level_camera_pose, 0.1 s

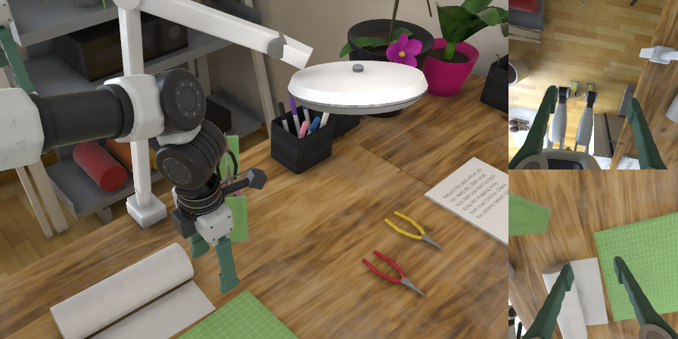R -72 672 560, 6 100 7, 60 2 -80, 74. L -485 510 909, 0 100 0, 65 0 -76, 124. Camera 783, 0 64 77, 100 1 0
R482668390506600507560502420074 L379627477500600500565500424124

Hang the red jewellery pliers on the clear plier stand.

R495670393511599510556502417034 L379628477500600500565500424124
